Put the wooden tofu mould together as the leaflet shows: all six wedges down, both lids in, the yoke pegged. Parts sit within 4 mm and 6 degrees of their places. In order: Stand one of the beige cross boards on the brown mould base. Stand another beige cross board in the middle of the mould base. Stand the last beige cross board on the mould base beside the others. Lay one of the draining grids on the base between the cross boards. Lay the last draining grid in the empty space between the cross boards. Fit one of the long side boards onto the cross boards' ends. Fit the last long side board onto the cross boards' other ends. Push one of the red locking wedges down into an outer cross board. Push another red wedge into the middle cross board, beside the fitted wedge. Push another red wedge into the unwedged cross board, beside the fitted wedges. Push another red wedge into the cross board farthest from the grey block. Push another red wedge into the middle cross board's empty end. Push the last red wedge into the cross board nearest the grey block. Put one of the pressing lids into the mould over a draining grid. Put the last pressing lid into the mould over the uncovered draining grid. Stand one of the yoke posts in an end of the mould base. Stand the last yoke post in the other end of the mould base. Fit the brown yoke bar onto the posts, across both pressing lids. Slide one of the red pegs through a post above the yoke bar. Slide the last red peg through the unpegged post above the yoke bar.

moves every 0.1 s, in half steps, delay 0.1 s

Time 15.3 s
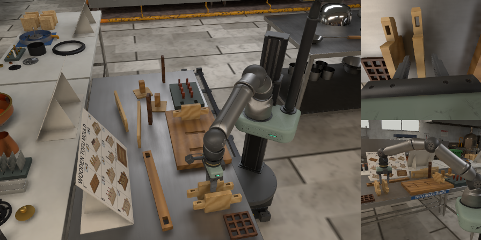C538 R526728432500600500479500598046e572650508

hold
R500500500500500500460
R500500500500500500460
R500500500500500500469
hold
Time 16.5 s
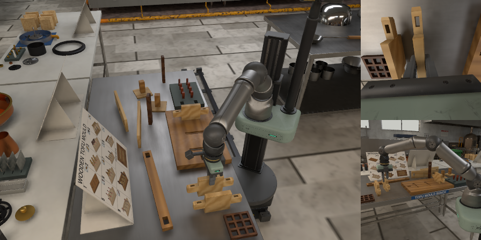C538 R526723435500600500479500598018e573646511

R489474610
R489484615503502500500
R488488617503502500500
R487492616
R487492616500502500500
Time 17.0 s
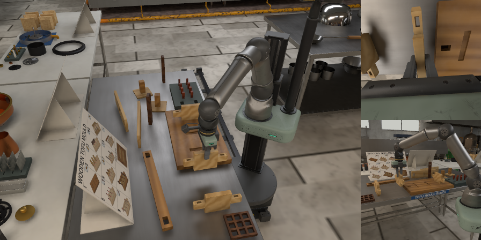C538 R522717464500600500480500598018e577628530

R487494616500504500500
R488496617
R488498617501502498500
R488500614
R488502614
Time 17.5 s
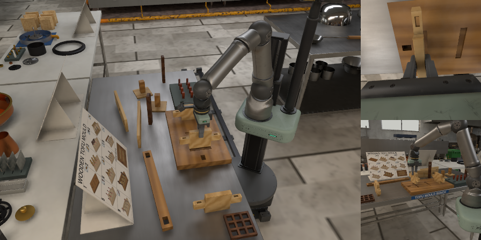C538 R518716500500600499482501598018e583617552

R489502610502502501500
R489506593
R492510572
R496516542
R498518519
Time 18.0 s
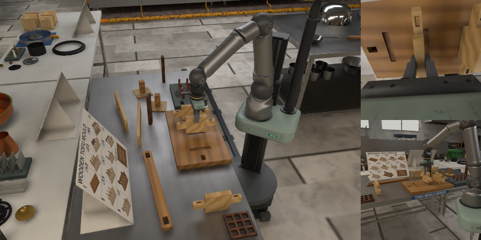C538 R516717523500600500483500599018e586615561

R499512504
hold
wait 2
R500500500
R500502500
R500504500
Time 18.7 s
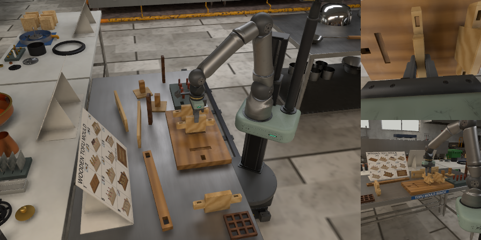C538 R515720526500600500483500599018e585615561

R500506500
R500508500
R500510500
R500508500
R500508500
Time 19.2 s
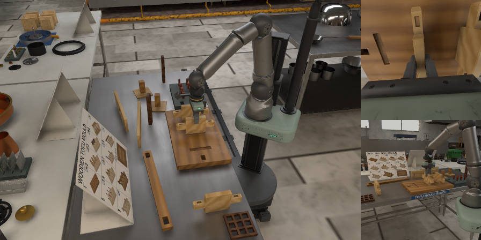C538 R515722526500600500483500599018e584615560

R500508500
R500508500
hold
R500502500
R500502500500502500500
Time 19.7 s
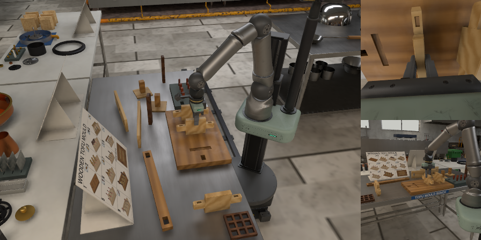C538 R515724526500600500484500599018e584616559

hold
hold
R500500500500500500500
hold
hold
hold
R500500500500500500516
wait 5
R500480500
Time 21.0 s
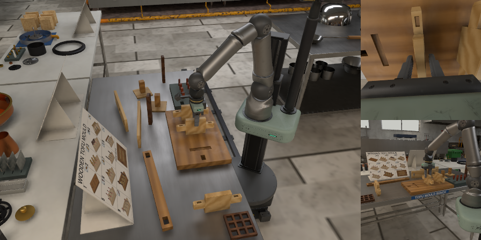C538 R515724526500600500484500599034e584616559

R500460500
R502454497
R503460487500500500512
R506470462
R513480434
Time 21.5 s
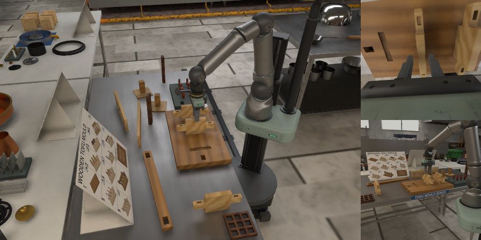C538 R516715525500600500484500599042e587614562

R518486408
R520488392
R521492387500498500500
R522494386
R522494386
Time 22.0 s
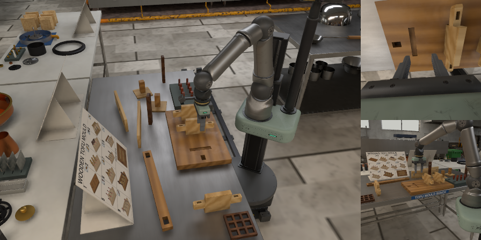C538 R520711500500600500483499599046e585617553

R522494386
R521496387498498499500
R521498387
R521498387
R523498384
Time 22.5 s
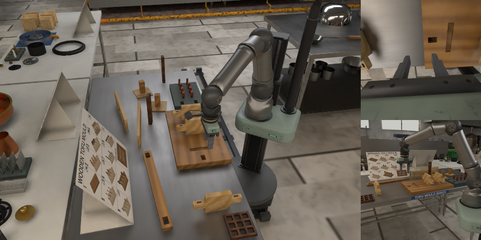C538 R526709469500600500482500598046e581624536

R522500386499498502500
R519504386
R521508387
R521512390
R520518402
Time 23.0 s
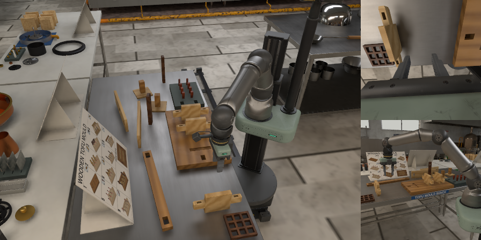C538 R533710437500600500482499598046e578640515

R515524418
R509526446498498499500
R504524472
R499514492
hold
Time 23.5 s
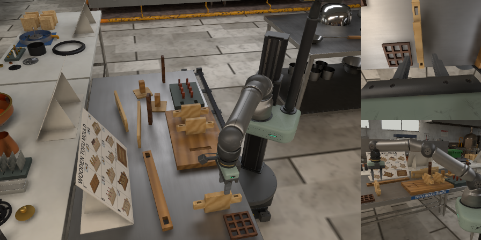C538 R536716419500600500481500598046e575659500

hold
hold
hold
R500516500
R500534500
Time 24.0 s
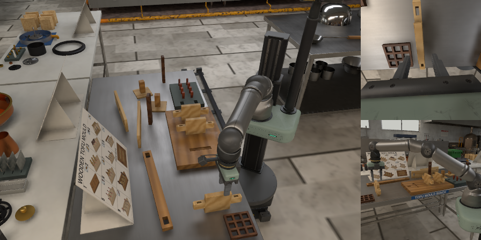C538 R536716419500600500481500598046e575658501

R500546500
R500546500
R500538500
R500528500
R500514500
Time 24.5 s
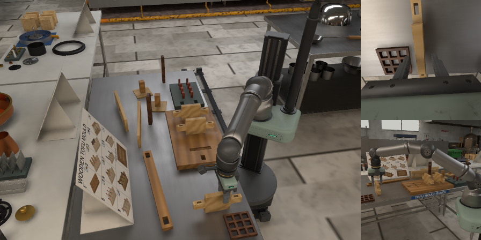C538 R536728419500600500481500598046e575659500

hold
hold
R500500500500500500460
R500500500500500500460
R500500500500500500469
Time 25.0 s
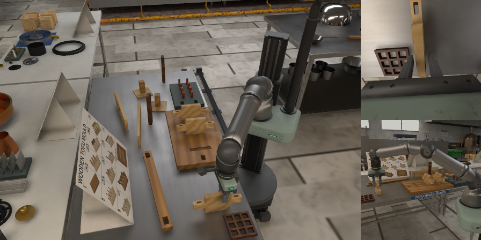C538 R536729419500600500481500598018e575660500

hold
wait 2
R499482502
R498462509
R495452536
R492456567
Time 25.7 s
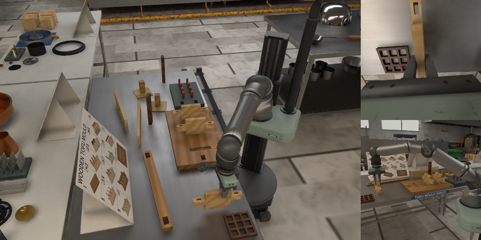C538 R536723422500600500480500598018e575654503

R488464591500502500500
R485474605
R483482613502502501500
R484488616
R486492613
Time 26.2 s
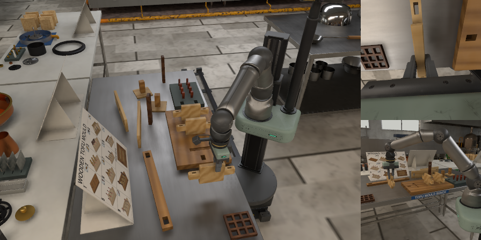C538 R532716450500600500482500598018e579632523

R485494612501502498500
R483494613
R483496613
R485500612500502500500
R486504607
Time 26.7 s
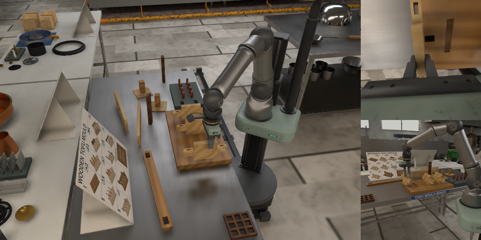C538 R527716481500600499483501599018e583620543

R486506590
R490510568
R495516539
R497518518
R498512503
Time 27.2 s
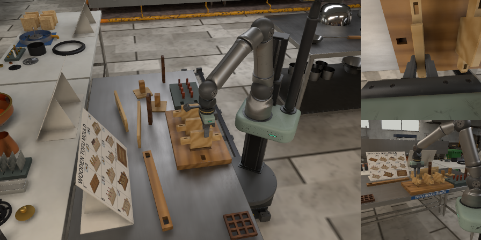C538 R525719497500600500484501599018e585617551

hold
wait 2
R500500500
R503502500
R503506500
R500508500
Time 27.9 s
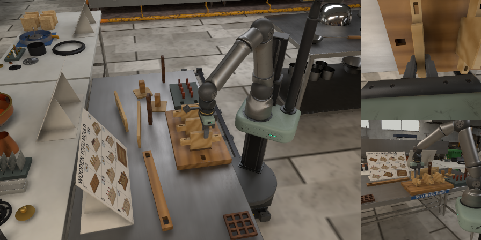C538 R525720497500600500484500599018e584618550

R500510500
R500508500
R500508500
R500508500
R500506500
